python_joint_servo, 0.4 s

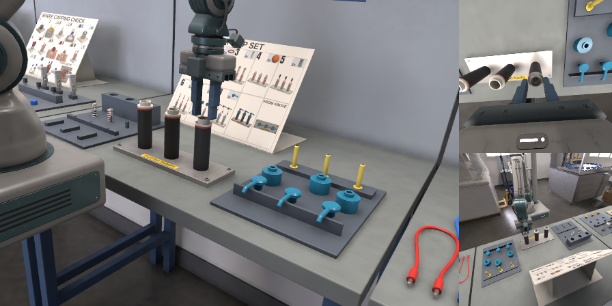R joints 27 15 6 127 -2 38 -19, 412 -142 134, 0 0 -100, -2 -100 0, 32. Torso joints 562. Base. Camera -199 -610 339, 78 51 -36, 57 -82 8
arm.servo_j([0.470, 0.267, 0.096, 2.218, -0.042, 0.663, -0.328])
arm.gripper.move(0.032)
torso.move(0.562)
base.move(0.000, 0.000, 0.000)

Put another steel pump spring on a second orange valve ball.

arm.servo_j([0.466, 0.241, 0.099, 2.214, -0.038, 0.692, -0.324])
